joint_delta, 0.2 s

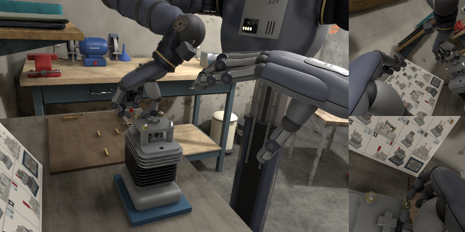R joints 89 20 -105 105 56 -99 129, 517 -80 1054, 0 0 -100, 74 -67 0, 8, tips 18 30 106, 18 64 108, 6 44 71, -10 40 62, -21 39 55. L joints 52 36 -27 64 120 -87 -74, 594 196 1166, 3 -65 -76, -4 76 -65, 96, tips 15 12 123, 21 -106 124, 4 -107 125, -13 -107 121, -28 -103 103. Torso joints 838. Base. Camera 895 335 1286, -72 -58 -36, -65 76 7

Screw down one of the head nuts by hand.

R507521490528473539446499t500501500i500499500m500500500r500500500l501500501 L500500500502500501501500t500499501i500500500m500501500l500498500 B500500500
